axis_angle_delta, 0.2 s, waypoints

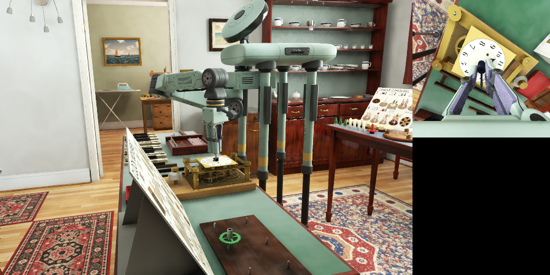R 408 394 147, 0 0 -100, 84 55 0, 15. Base. Camera 694 1397 415, -24 -95 -22, -97 25 -2

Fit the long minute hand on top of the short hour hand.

position: 0.0 0.0 -0.8; gripper: 0.7
base: 0.0 0.0 0.0
